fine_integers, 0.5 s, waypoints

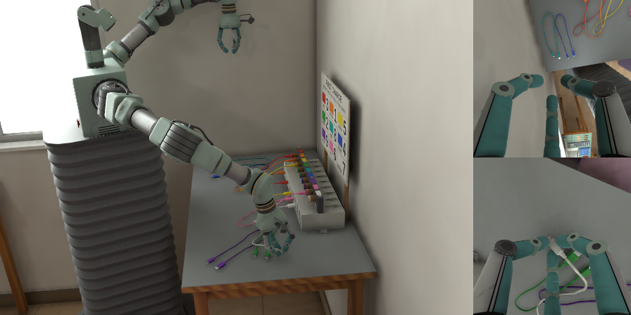R 430 -583 37, 21 -11 -97, -85 46 -24, 14, tips 0 -13 144, 14 8 144, -13 9 144. L 600 176 528, 0 0 -100, 0 -100 0, 30, tips 0 23 147, 20 -11 147, -20 -11 147. Camera -118 -1737 902, 32 86 -39, 93 -37 -7
42999,-58272,3747,-15364,25744,-3177,1404,0,-1344,14374,1369,765,14445,-1336,869,14426,59971,17614,52775,-31402,-12,24,2961,0,2279,14687,1964,-1131,14674,-1987,-1149,14661

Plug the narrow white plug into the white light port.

43068,-56720,4819,-14677,27823,485,1255,0,-1315,14376,1209,750,14377,-1194,863,14368,60002,17606,52757,-31397,-11,26,3052,0,2302,14654,2015,-1176,14672,-2013,-1177,14673
